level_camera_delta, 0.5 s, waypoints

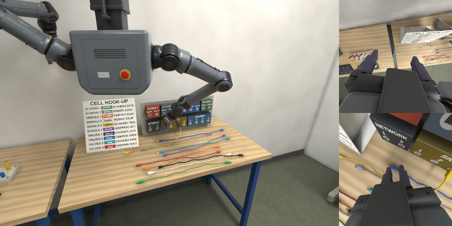R -46 597 1172, -44 85 30, 56 0 83, 23. L -681 107 1105, 2 99 10, 100 -2 0, 94. Base. Camera 714, 0 38 93, 100 0 0

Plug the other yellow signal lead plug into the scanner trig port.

R368515415499430500500 L500500500 B500500500
